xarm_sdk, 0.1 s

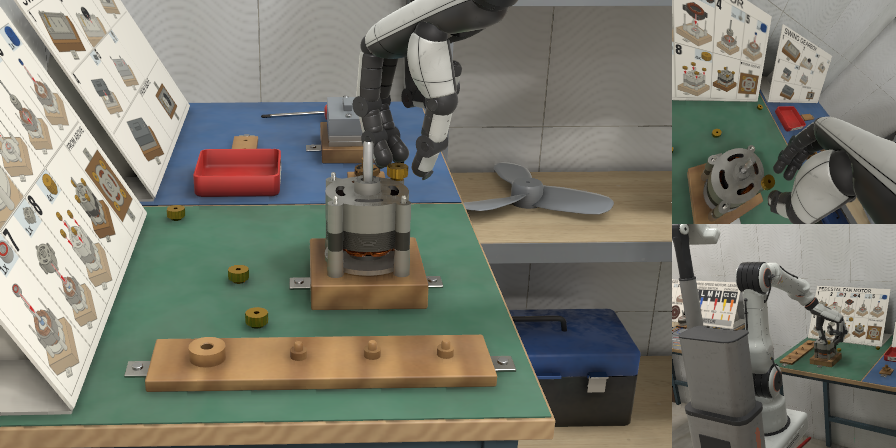R 563 -60 127, 1 1 -100, 55 -83 0, 26, tips 21 42 177, 33 89 178, 9 90 177, -14 57 94, -30 55 84. Camera 730 882 450, -9 -92 -39, -100 10 0
arm.set_servo_cartesian([563.2, -60.0, 127.1, -179.9, -0.4, 33.5])
arm.set_gripper_position(162)
arm.move_thumb(21.3, 42.4, 176.8)
arm.move_index(32.9, 89.4, 177.9)
arm.move_middle(8.9, 89.8, 177.3)
arm.move_ring(-13.9, 56.8, 94.0)
arm.move_little(-30.4, 55.4, 84.3)

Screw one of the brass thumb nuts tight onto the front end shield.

arm.set_servo_cartesian([576.4, -63.2, 127.5, -180.0, -0.3, 33.4])
arm.set_gripper_position(166)
arm.move_thumb(21.3, 42.7, 176.9)
arm.move_index(33.9, 90.4, 177.9)
arm.move_middle(8.9, 90.4, 177.3)
arm.move_ring(-13.9, 56.8, 94.1)
arm.move_little(-29.7, 55.5, 83.9)
